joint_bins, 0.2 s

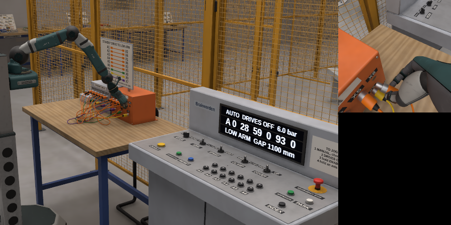R joints 23 62 88 3 71, 664 -212 983, 40 45 -80, 17 -89 -42, 4, tips 14 33 125, 16 59 125, 7 45 62. Torso joints 867. Base. Camera -905 -2778 1824, 58 76 -28, 80 -60 2

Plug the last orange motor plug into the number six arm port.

128 128 128 128 128 0 128 128 128 128 128 128 128 128 128 128 128 128 128
